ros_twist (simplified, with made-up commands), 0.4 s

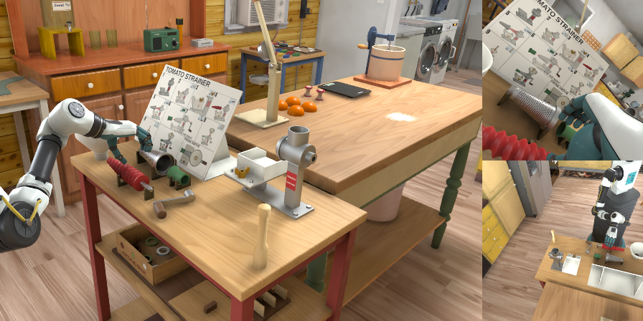R 472 -430 102, 23 -27 -93, 68 -64 35, 54, tips 15 13 124, 21 81 126, 4 81 125, -12 82 122, -27 84 109. Base. Camera -589 -836 620, 90 8 -43, 11 -99 4

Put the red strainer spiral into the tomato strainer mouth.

twist: {linear: {x: 0.030, y: 0.145, z: -0.034}, angular: {x: -0.01, y: -0.07, z: 0.21}}
gripper: {position: 0.054}
thumb: {thumb_x: 0.000, thumb_y: 0.000, thumb_z: 0.000}
index: {index_x: 0.000, index_y: 0.000, index_z: 0.000}
middle: {middle_x: 0.000, middle_y: 0.000, middle_z: 0.000}
ring: {ring_x: 0.000, ring_y: 0.000, ring_z: 0.000}
little: {little_x: 0.000, little_y: 0.000, little_z: 0.000}
cmd_vel: {linear: {x: 0.000, y: 0.000}, angular: {z: 0.000}}
